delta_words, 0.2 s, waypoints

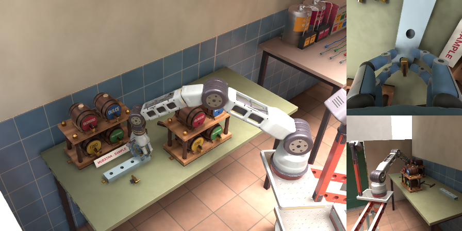R -157 1283 1278, 1 100 0, -82 1 58, 27, tips 19 -22 147, 18 22 146, -18 21 146, -18 -22 146. Base. Camera 1329, 0 63 78, 100 0 0

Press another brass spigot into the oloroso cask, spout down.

R right 0 open 1i500501500m500500500r500500500
